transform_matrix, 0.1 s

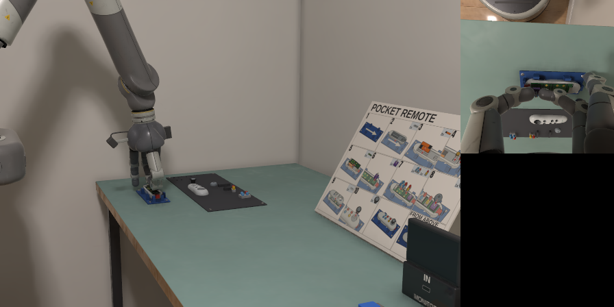R 493 144 37, 12 1 -99, 6 100 2, 6, tips 0 -17 159, 30 97 176, 0 13 161, -30 95 176. Camera 79 -1279 404, 40 90 -19, 91 -41 -1
matrix: -0.992 0.058 0.116 0.493 0.060 0.998 0.011 0.144 -0.115 0.018 -0.993 0.037; gripper: 0.006; thumb: 0.000 -0.017 0.159; index: 0.030 0.097 0.176; middle: 0.000 0.013 0.161; ring: -0.030 0.095 0.176

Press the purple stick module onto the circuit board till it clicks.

matrix: -0.992 0.050 0.116 0.493 0.052 0.999 0.012 0.144 -0.115 0.018 -0.993 0.033; gripper: 0.000; thumb: 0.000 -0.006 0.152; index: 0.030 0.097 0.175; middle: 0.000 -0.004 0.151
